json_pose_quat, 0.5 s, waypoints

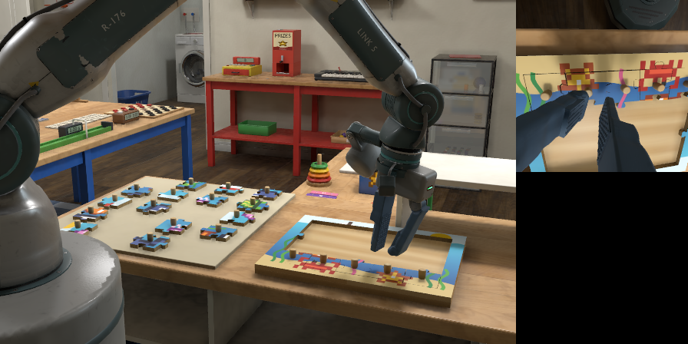R 498 -356 65, 3 15 -99, 18 97 16, 19. Base. Camera -434 -660 461, 83 48 -27, 50 -86 0
{"arm": {"position": [0.498, -0.356, 0.065], "rotation": [0.006, 0.093, 0.993, 0.078], "gripper": 0.019}, "base": [0.000, 0.000, 0.000]}

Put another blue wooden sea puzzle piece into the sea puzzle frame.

{"arm": {"position": [0.507, -0.206, 0.066], "rotation": [0.024, 0.355, 0.932, 0.069]}}
